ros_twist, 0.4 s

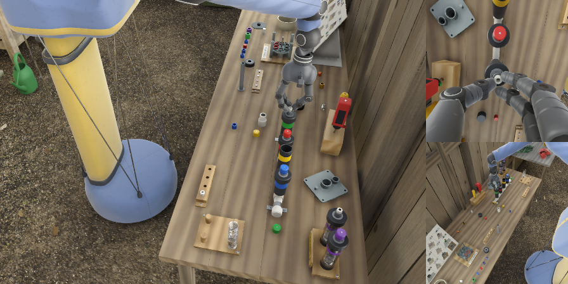R 836 -300 213, -4 -2 -100, -100 4 4, 2, tips 0 -13 176, 15 16 179, -15 7 177. Base. Camera 720 -1337 1019, -11 70 -70, 99 16 0

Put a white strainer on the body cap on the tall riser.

twist: {linear: {x: 0.000, y: -0.001, z: -0.005}, angular: {x: 0.00, y: 0.00, z: 0.00}}
gripper: {position: 0.009}
thumb: {thumb_x: 0.000, thumb_y: -0.014, thumb_z: 0.003}
index: {index_x: 0.000, index_y: 0.026, index_z: 0.005}
middle: {middle_x: 0.000, middle_y: 0.012, middle_z: 0.001}
cmd_vel: {linear: {x: 0.000, y: 0.000}, angular: {z: 0.000}}
